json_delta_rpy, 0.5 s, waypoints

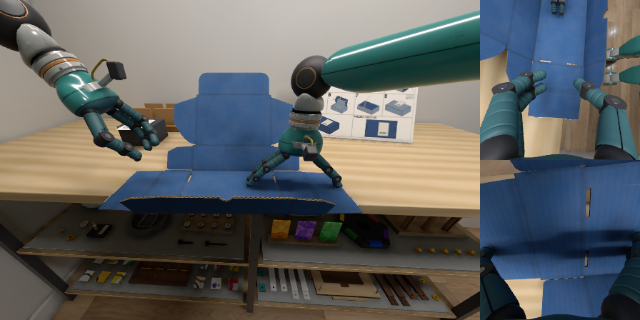R 502 -127 -2, -9 2 -100, 6 100 1, 126, tips 0 -103 125, 12 102 129, -12 102 129. L 494 199 109, -2 -56 -83, -100 -3 4, 42, tips 0 30 146, 12 -29 147, -12 -29 147. Base. Head 0 30. Camera 198 0 247, 87 0 -50, 0 -100 0

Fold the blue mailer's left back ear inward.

{"right": {"position": {"x": -2.7, "y": -2.4, "z": -8.3}, "rotation": {"roll": -2.1, "pitch": 0.6, "yaw": 0.7}, "thumb": {"thumb_x": 0.0, "thumb_y": 1.1, "thumb_z": 1.2}, "index": {"index_x": 0.0, "index_y": 0.6, "index_z": -0.3}, "middle": {"middle_x": 0.0, "middle_y": -4.9, "middle_z": 3.7}}, "left": {"position": {"x": 61.7, "y": 24.7, "z": -28.6}, "rotation": {"roll": -19.3, "pitch": 17.4, "yaw": 16.7}, "thumb": {"thumb_x": 0.0, "thumb_y": 0.4, "thumb_z": 0.1}, "index": {"index_x": 0.0, "index_y": -0.1, "index_z": -0.1}, "middle": {"middle_x": 0.0, "middle_y": -0.1, "middle_z": -0.1}}, "base": {"forward": 0.1, "left": 0.0, "turn_left": 0.0}}
